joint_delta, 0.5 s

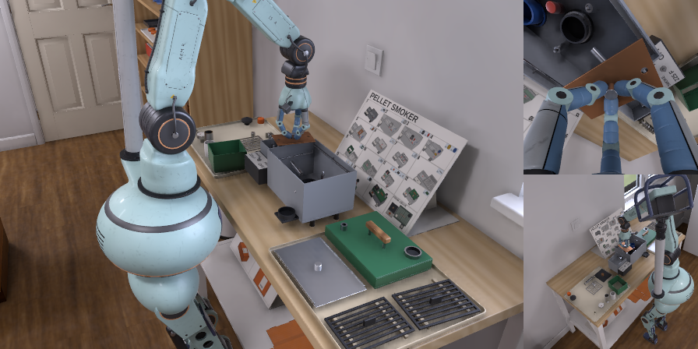R joints -2 6 125 1 45 -105, 368 20 203, 0 2 -100, -28 96 2, 9, tips 0 -13 146, 12 7 146, -10 6 146. Torso joints 321. Base. Camera -236 -1088 786, 36 79 -50, 91 -41 -1

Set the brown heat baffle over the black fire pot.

R624575498505429246501t500520488i477484482m525485481 B500500500
